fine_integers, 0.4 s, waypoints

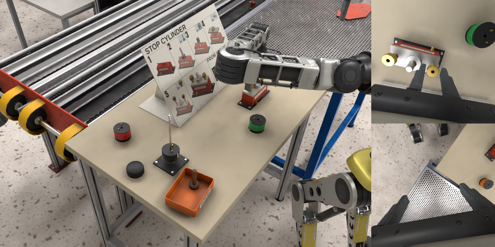R 402 -32 1092, 0 0 -100, 0 100 0, 110. L 332 358 891, 0 0 -100, -69 72 1, 32. Base. Camera -681 773 1699, 72 -12 -68, -17 -99 0
40199,-3203,109226,-8,-31412,-11,11000,33200,35834,89103,11723,-29114,-75,3179,0,0,0

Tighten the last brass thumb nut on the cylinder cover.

40195,-3209,109214,-7,-31411,-12,11000,33218,35824,89138,23251,-21154,-38,3179,-20,-2,3
